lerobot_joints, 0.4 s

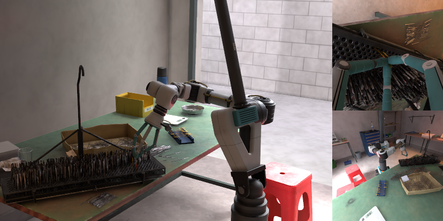R joints 112 -8 -76 103 -101 77 -136, 368 343 138, 13 50 -86, 33 79 51, 0, tips 0 -4 199, 7 2 200, -8 3 200. Torso joints 134. Base. Camera -1056 1460 843, 71 -65 -27, -67 -74 1
{"j1.pos": 112.5, "j2.pos": -8.4, "j3.pos": -76.3, "j4.pos": 102.5, "j5.pos": -101.3, "j6.pos": 77.0, "j7.pos": -136.1, "grip.pos": 0, "thumb_x.pos": 0.0, "thumb_y.pos": -4.3, "thumb_z.pos": 198.8, "index_x.pos": 6.7, "index_y.pos": 2.4, "index_z.pos": 199.7, "middle_x.pos": -7.6, "middle_y.pos": 3.3, "middle_z.pos": 199.7, "t1.pos": 133.9, "forward.pos": 0.0, "left.pos": 0.0, "turn_left.pos": 0.0}

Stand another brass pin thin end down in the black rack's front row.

{"j1.pos": 111.0, "j2.pos": -8.0, "j3.pos": -77.9, "j4.pos": 103.4, "j5.pos": -102.9, "j6.pos": 75.7, "j7.pos": -135.5, "grip.pos": 0, "thumb_x.pos": 0.0, "thumb_y.pos": -3.6, "thumb_z.pos": 198.5, "index_x.pos": 2.7, "index_y.pos": 1.3, "index_z.pos": 198.5, "middle_x.pos": -3.2, "middle_y.pos": 1.6, "middle_z.pos": 198.6, "t1.pos": 134.0, "forward.pos": 0.0, "left.pos": 0.0, "turn_left.pos": 0.0}
